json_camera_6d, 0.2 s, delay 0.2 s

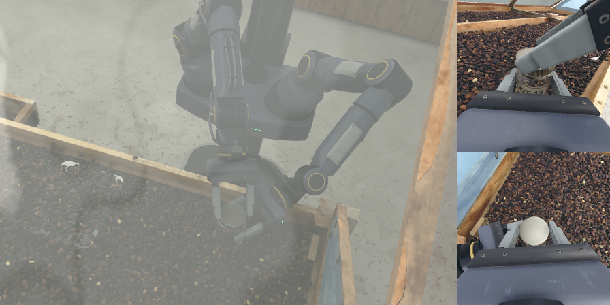R 11 136 1184, 3 100 9, -98 4 -19, 63. L 5 171 1226, -87 47 -16, -48 -72 50, 67. Camera 1113, 12 -63 -77
{"right": {"position": [0.011, 0.136, 1.184], "rotation": [0.191, 0.085, -0.978, -0.981, 0.044, -0.187], "gripper": 0.063}, "left": {"position": [0.005, 0.171, 1.226], "rotation": [-0.120, -0.515, -0.849, -0.477, -0.720, 0.504], "gripper": 0.067}}

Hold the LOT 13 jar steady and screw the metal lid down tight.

{"right": {"position": [0.012, 0.136, 1.185], "rotation": [0.077, 0.087, -0.993, -0.993, -0.079, -0.084], "gripper": 0.075}, "left": {"position": [0.006, 0.171, 1.225], "rotation": [-0.120, -0.513, -0.850, -0.479, -0.720, 0.503], "gripper": 0.057}}
